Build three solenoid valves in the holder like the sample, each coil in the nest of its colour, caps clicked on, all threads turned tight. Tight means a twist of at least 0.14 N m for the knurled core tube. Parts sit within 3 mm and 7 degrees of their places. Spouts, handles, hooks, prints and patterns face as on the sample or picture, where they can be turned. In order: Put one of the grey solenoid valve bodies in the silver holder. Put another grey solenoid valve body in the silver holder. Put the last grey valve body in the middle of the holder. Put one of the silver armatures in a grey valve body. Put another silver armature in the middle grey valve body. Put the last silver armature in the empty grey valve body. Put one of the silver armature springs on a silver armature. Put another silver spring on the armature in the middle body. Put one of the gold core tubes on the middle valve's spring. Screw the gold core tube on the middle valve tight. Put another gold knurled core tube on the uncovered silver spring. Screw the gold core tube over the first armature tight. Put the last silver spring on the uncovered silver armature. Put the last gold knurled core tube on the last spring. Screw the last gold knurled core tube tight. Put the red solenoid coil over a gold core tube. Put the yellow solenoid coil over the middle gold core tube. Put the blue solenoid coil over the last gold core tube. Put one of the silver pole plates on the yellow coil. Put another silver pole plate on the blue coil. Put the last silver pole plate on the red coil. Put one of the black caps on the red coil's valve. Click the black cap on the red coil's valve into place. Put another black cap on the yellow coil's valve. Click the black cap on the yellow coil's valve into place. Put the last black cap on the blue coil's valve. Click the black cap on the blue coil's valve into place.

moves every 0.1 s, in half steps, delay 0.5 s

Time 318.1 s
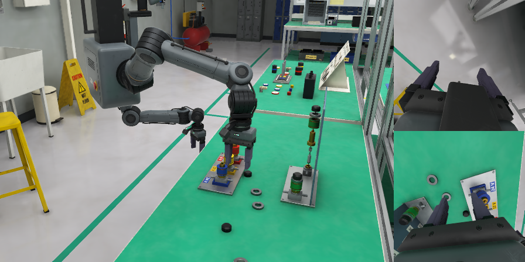C524 R534646506500600500411500545055e467556537 L502735717500600500545500411094e411680716

R505544491
R502526497
R503510499
hold
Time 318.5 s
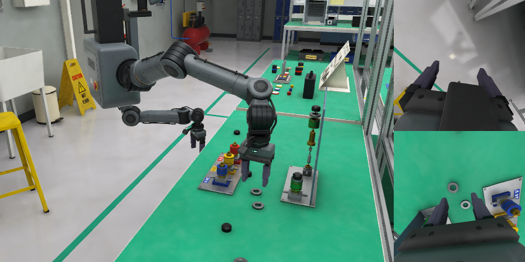C524 R545655492500600500411499545055e486569540 L502735717500600500545500411094e411680716

hold
hold
R500510500
R502520501
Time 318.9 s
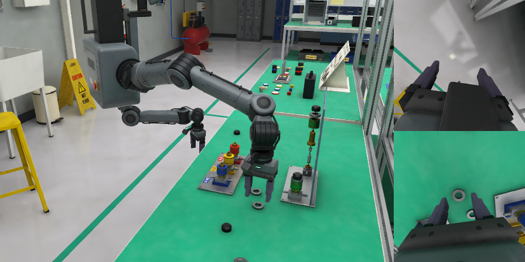C524 R547664489500600500411500545055e490576540 L502735717500600500545500411094e411680716

R500528500
R500528500
R500524500
R500516500
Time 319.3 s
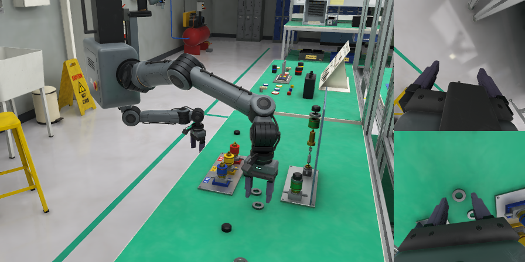C524 R547665489500600500411500545055e490576540 L502735717500600500545500411094e412680716

R501508498
hold
R500500500
R500500500500500500470
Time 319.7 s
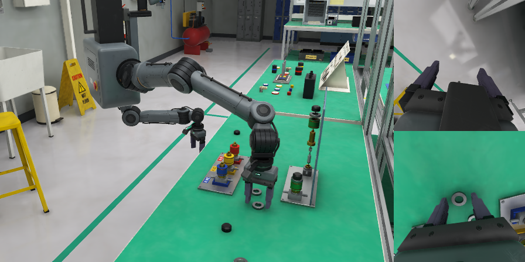C524 R547671489500600500411500545055e490579539 L502735717500600500545500411094e412680716

hold
R500500500
hold
hold
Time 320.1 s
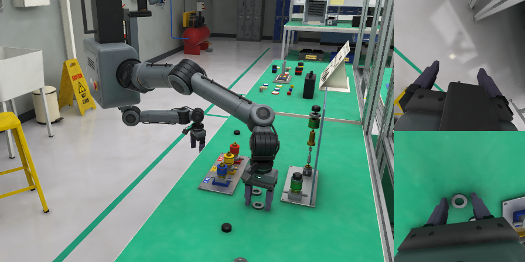C524 R547672489500600500411500546055e490580539 L502735717500600500545500411094e411680716

hold
hold
hold
R500486500
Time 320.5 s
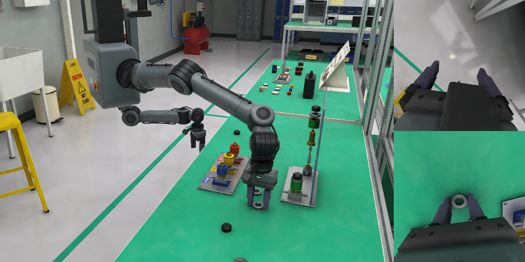C524 R547672489500600500411500546036e490580539 L502735717500600500545500411094e411680716

R499466502
R498442508
R496424518
R490420536
R481424554e454426502
R473438570e440428498
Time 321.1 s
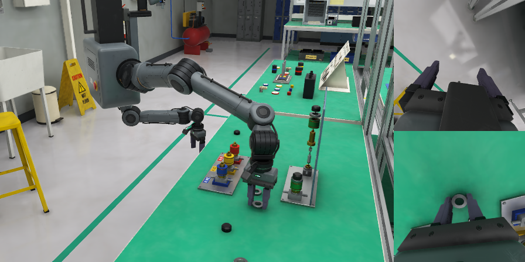C524 R547670489500600500411500545036e490580539 L502735717500600500545500411094e412680716

R469454582
R466470589
R466480594
R466488597
